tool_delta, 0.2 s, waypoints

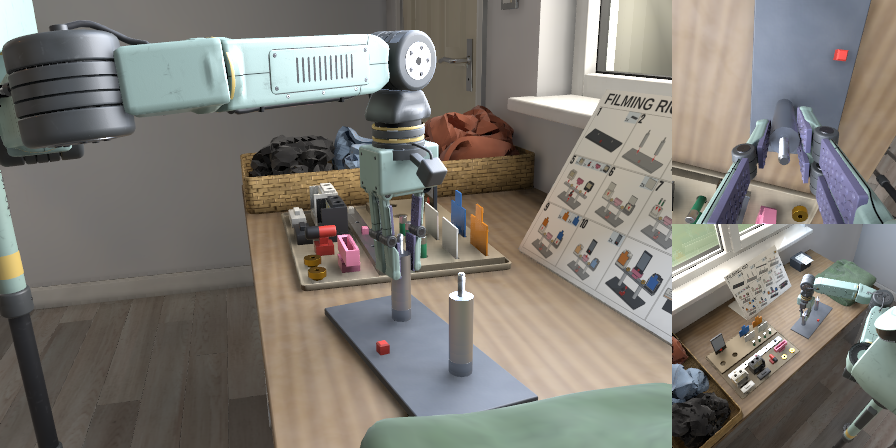R 69 280 758, 0 100 0, -90 0 -44, 24. Base. Camera 376, -1 29 96, 100 5 0

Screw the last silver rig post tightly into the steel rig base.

R500500500500500499517 B500500500
